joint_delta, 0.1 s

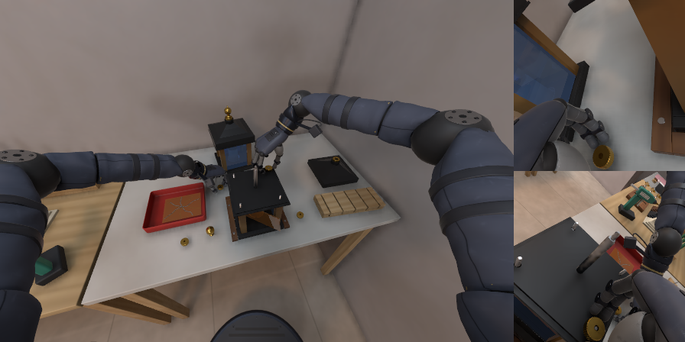R joints 99 21 -106 68 139 -71 -78, 561 -39 180, 1 -2 -100, -40 92 -2, 31, tips 15 24 124, 23 70 125, 7 69 125, -10 40 65, -21 39 59. L joints 90 38 -121 86 80 -22 18, 613 158 15, 2 0 -100, -78 63 -2, 34, tips 15 -22 124, 24 -71 126, 6 -72 125, -9 -40 66, -21 -39 59. Torso joints 695. Base. Head 0 45. Camera 131 0 590, 71 0 -70, 0 -100 0

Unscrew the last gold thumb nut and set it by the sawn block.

R559568432652455722775501t500500500i500500500m500500500r500500501l500500500 L498501500499499503499501t501501500i500500500m500499500r500500500l500500500 B500500500 E500500
